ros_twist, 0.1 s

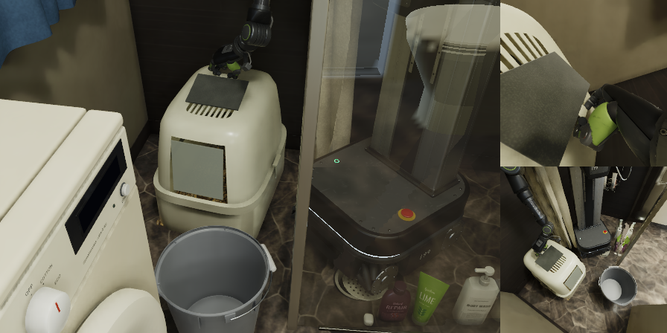R 258 -483 453, -21 -20 -96, 59 -81 4, 10, tips 19 32 97, 21 67 97, 6 50 62, -12 47 56, -25 45 52. Camera 972 710 1241, -43 -64 -64, -83 56 0

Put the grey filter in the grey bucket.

twist: {linear: {x: 0.019, y: 0.013, z: 0.051}, angular: {x: 0.00, y: 0.00, z: 0.00}}
gripper: {position: 0.000}
thumb: {thumb_x: 0.000, thumb_y: 0.000, thumb_z: 0.000}
index: {index_x: 0.000, index_y: 0.000, index_z: 0.000}
middle: {middle_x: 0.000, middle_y: 0.000, middle_z: 0.000}
ring: {ring_x: 0.000, ring_y: 0.000, ring_z: 0.000}
little: {little_x: 0.000, little_y: 0.000, little_z: 0.000}
